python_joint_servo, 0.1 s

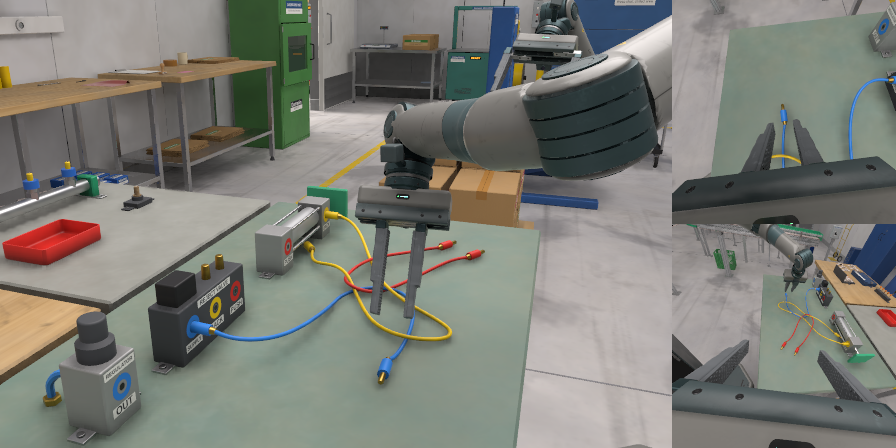R joints 38 37 -23 134 -87 85 -18, 442 -70 1148, 1 80 -60, 100 1 3, 128. L joints 48 69 -67 113 -126 107 147, 444 559 928, -14 50 -85, 96 27 0, 34. Torso joints 814. Camera 132 1232 1310, 48 -81 -33, -86 -51 0
right.servo_j([0.663, 0.644, -0.402, 2.339, -1.521, 1.484, -0.319])
right.gripper.move(0.128)
left.servo_j([0.844, 1.207, -1.175, 1.972, -2.204, 1.866, 2.564])
left.gripper.move(0.034)
torso.move(0.814)

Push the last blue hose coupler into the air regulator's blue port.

left.servo_j([0.830, 1.211, -1.181, 1.957, -2.217, 1.840, 2.556])
